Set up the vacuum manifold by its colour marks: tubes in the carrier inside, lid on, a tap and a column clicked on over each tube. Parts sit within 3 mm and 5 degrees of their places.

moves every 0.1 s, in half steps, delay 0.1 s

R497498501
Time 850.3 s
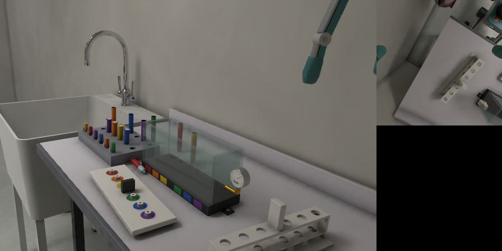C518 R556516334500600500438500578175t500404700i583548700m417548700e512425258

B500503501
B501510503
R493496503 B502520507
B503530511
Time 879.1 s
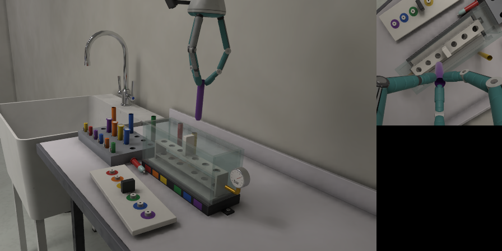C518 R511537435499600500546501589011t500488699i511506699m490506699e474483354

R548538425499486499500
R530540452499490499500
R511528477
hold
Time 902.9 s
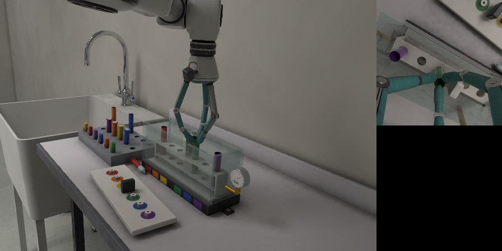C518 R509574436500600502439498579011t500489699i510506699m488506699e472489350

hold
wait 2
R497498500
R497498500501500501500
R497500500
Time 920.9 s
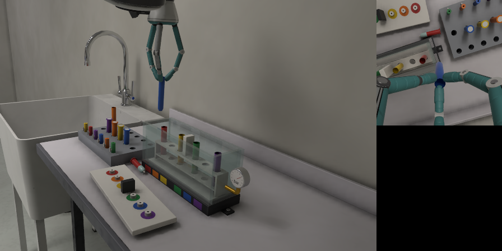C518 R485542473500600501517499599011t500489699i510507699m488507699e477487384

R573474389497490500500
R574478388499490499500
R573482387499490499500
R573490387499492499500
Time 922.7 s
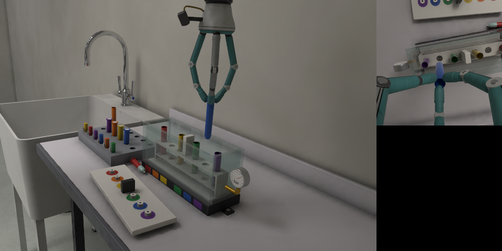C518 R516545428500600500504500600011t500489699i511507699m489507699e472483348

R496498501
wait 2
R496518498501500499500
R495538497
R495554497
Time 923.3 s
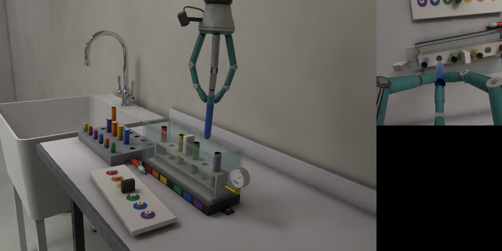C518 R515546428500600500504500600011t500489699i511507699m489507699e472483348

R495556497501500499500
R496558498e498506494
R496560498e498502494
R497560500e499508499
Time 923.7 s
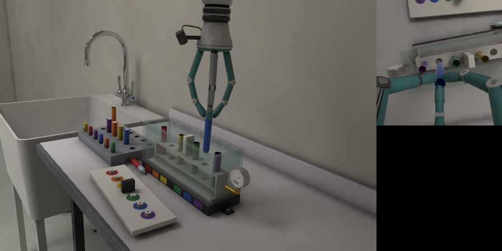C518 R515556428500600500504500600011t500489699i511507699m489507699e471485346

R497562500i492498497m510494496
R497562500
R496562498
R497554500
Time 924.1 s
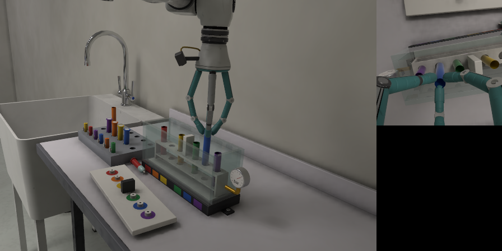C518 R515567428500600500504500600011t500489699i511507699m489507699e471486347

R496544501
R496528501
hold
hold
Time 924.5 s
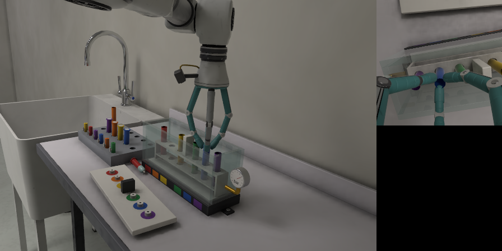C518 R515575428500600500504500600011t500489699i510507699m489507699e471489347

hold
hold
R496496498500500497500
R497496497499500496500
hold
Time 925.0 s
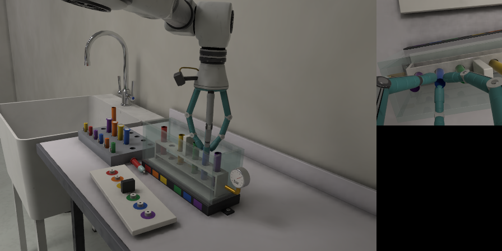C518 R515576428501600501504499600011t500489699i510507699m489507699e471489347

hold
Ri492497498m510496496
hold
hold
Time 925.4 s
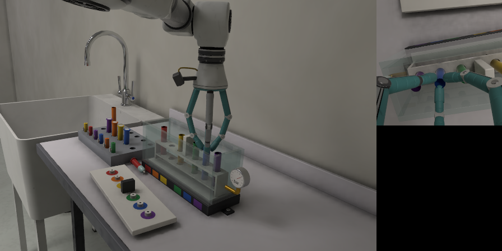C518 R515576428502600500504500600011t500489699i510507699m489507699e471489347

R496496501499498499500
R496498501
hold
R497500500
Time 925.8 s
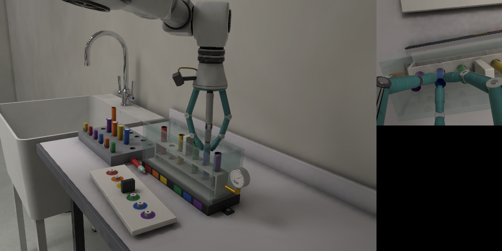C518 R515576428503600500504500600012t500490699i511508699m489507699e471489347

R497502500
Rt500503499i494497498m507496498
Rt500501499i498499499m502499499
Rt500499500i501500500m499500500
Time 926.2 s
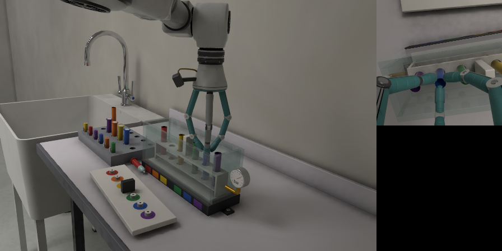C518 R515576428503600499503501600012t500490699i511508699m489507699e471489347

Rt500499500i501501500m499501500
Rt500498500i502501500m499501500
Rt500497500i502502500m498501500
Rt500496500i503502500m497502500
Rt500496500i502501500m498501500
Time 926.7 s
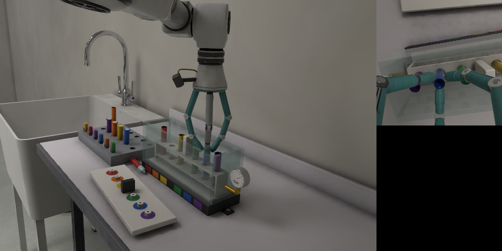C518 R515576428503600499503501600018t500486699i514509699m486509699e471489347

Rt500497500
Rm498501500
hold
R497492500m498501501
R497486500
R497474500m498501501
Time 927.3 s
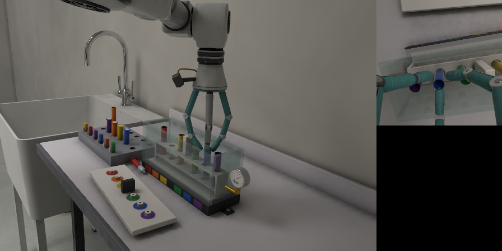C518 R515576428503600499503500600023t500482699i515510699m485510699e471489347

R496464501m500499500
R493452504m501499500
R486444515i500499500
R468446539
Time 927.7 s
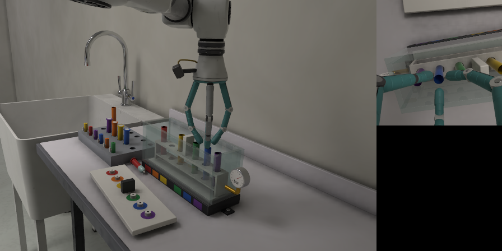C518 R515570428503600500503500600023t500482699i515510699m484509700e471488347

R448452568
R431462591
R423470603499500501500t500498500i502501500m498501500e520508571
R417478609e520510579
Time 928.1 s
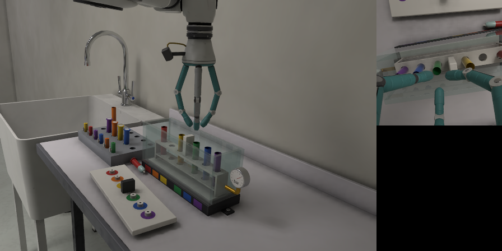C518 R507563439503600499503500600022t500482699i515509699m485509700e473488352

R416482610e517514582
R416488610501500501500
R417492611
R416494613
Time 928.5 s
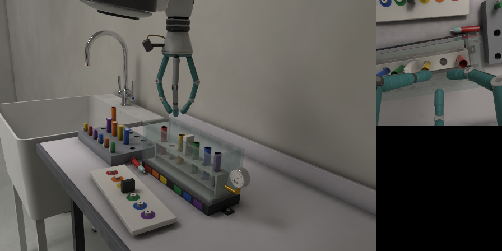C518 R494561458502600499503501600026t500480699i517510699m483510700e476491366

R416496613
R414498611
R416500610e493516606
R414502611501500501500e488512607
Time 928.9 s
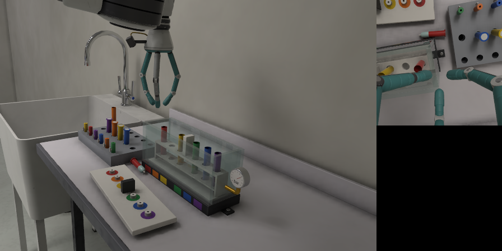C518 R482561474502600499503501600026t500480699i517510699m483510700e476495383

R416504610
R416506610
R416508610
R417510611
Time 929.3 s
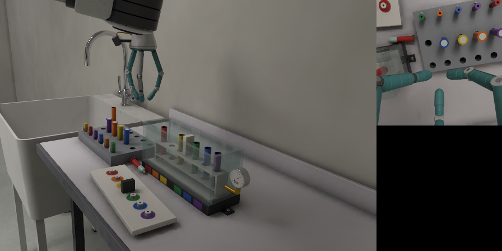C518 R468562493501600499503500600026t500480699i517510699m483510700e474497402

R417512611
R417516611501500501500
R416520610e444506606
R417524609
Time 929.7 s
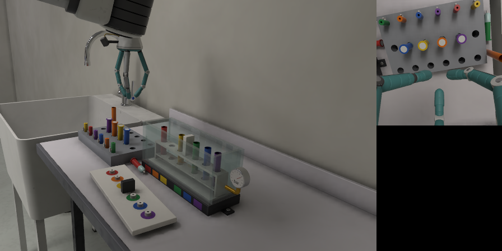C518 R453564514500600499503501600026t500480699i517510699m483510700e466499422

R419530607
R422538602
R428548591
R446550569
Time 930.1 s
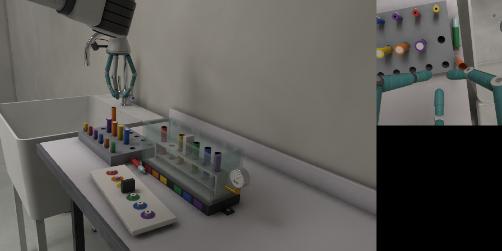C518 R440570532500600499503501600026t500480699i517510699m483510700e455501439

R464546543
R482532519
R493516507503498500500
hold
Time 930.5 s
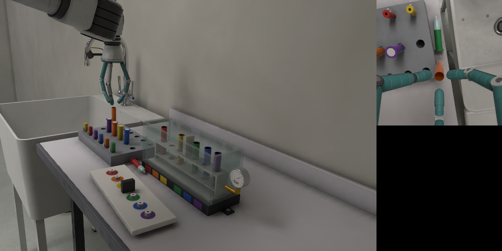C518 R434578539500600499503501600026t500480699i517510699m483510700e446504448

hold
hold
R496504498
R496510498
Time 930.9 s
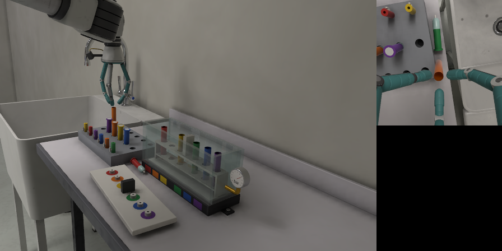C518 R434578540500600500503500600026t500480699i517510699m483510700e446504448

R496520498
R497524500
R497524500
R497520500
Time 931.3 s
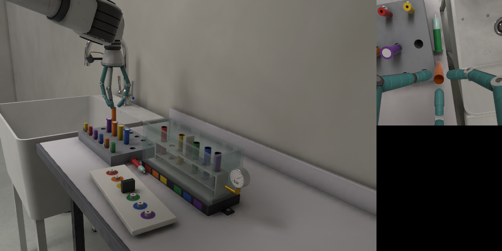C518 R434582540500600500503500600026t500480699i517510699m483510700e445506448

hold
hold
hold
Rt500502500i498499500m503498500
Rt500505500i496497500m504497500
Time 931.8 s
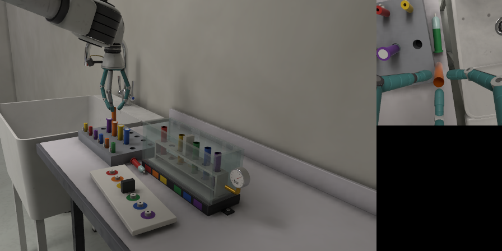C518 R434584540500600500503500600026t500480699i517510699m483510700e445507448

Rm504497500
Rt500505500i496498500m505497500
Rt500505500i496498500m505498500
Rt500505500i496498500m505498500
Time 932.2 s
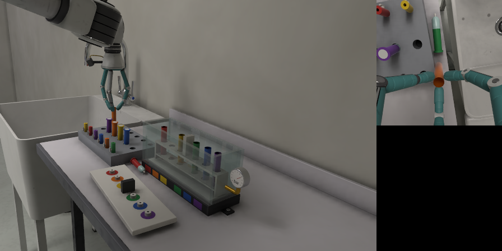C518 R434584540500600500503500600016t500486699i513507699m488507700e445507448

Rt500501499i498499499m502498499
Rt500505498i493496497m507495497
R497494500t500507497i491494496m510493495
R497468500i492495497m509495496e505480503
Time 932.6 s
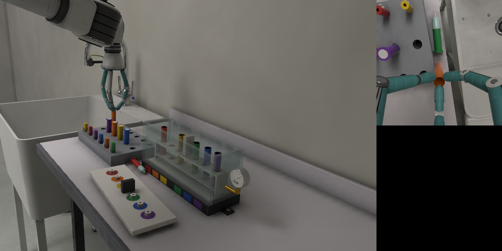C518 R434584540500600500503500600013t500487699i511507699m489506700e445507448

R499438499
R499408496
R503394489m507494497
R519392467500496500500
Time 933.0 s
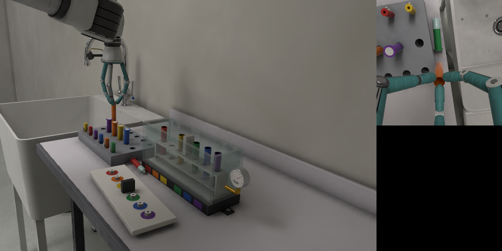C518 R434576540500600501503499600011t500488699i511506699m490506699e446503448

R536400444497492500500
R554412420499488501500e568464432
R565424405499486501500e571470418
R571436396500486500500e572472406
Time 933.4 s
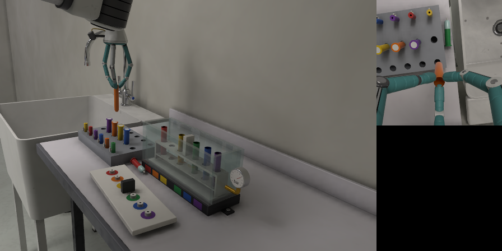C518 R438561534500600500500500600011t500488699i511506699m490506699e454496441

R571446394499484499500
R573452392499484499500
R573456389497484500500
R574460388499484501500
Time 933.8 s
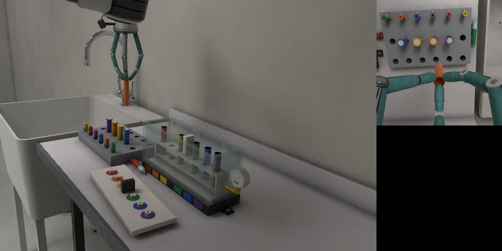C518 R452550515500600501490499600011t500488699i511506699m490506699e466492424

R574464388499484501500
R576468387499482501500
R576472387497482500500e529482388
R576474387499484499500e524480385
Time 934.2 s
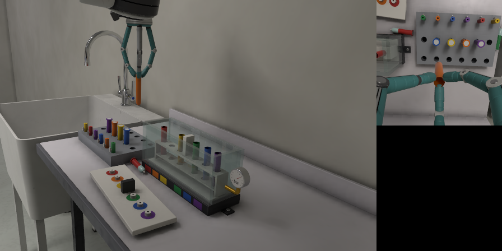C518 R464545498500600501482499598011t500488699i511506699m490506699e474490406

R576478387499484499500
R577484385500484500500
R577490385499484501500
R574500388497484500500
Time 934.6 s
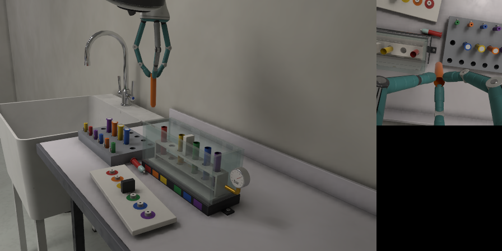C518 R477541479500600501472500596011t500488699i511506699m490506699e477487387

R568510399499484499500
R551522422499488499500
R533528449i493494497m507493497
R513524475
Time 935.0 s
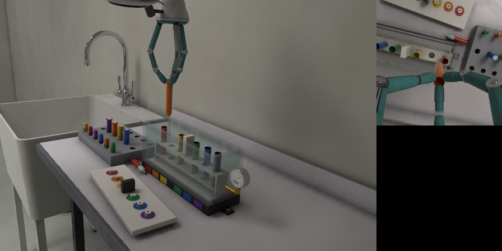C518 R490542461500600500464500593011t500488699i511506699m490506699e477486371

hold
hold
hold
R497496500
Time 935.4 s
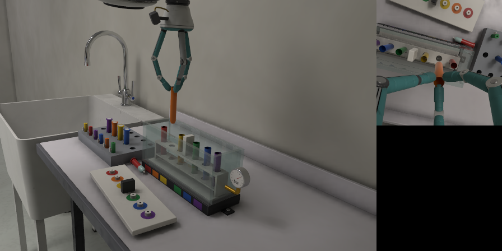C518 R493546457500600500462500592011t500487699i511506699m490505699e476487368

R497496500500498500500
hold
hold
hold
R497518500
